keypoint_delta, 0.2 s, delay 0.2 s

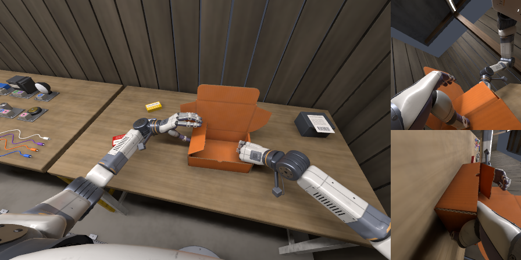R 222 570 379, 15 72 68, -98 0 21, 5, tips 12 32 123, 21 51 125, 4 52 124, -12 53 121, -27 76 109. L -9 467 410, 92 38 -12, -37 93 5, 96, tips 15 8 123, 21 -106 124, 4 -106 125, -13 -107 122, -28 -104 102. Base. Camera 592, 0 74 67, 100 0 0

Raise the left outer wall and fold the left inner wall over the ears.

R502509499494498504503498501t503517494i500493497m500496498r500499499l500500500 L498506502505489499496510501t500490502i500509501m500509500r500509500l500507504 B500500500
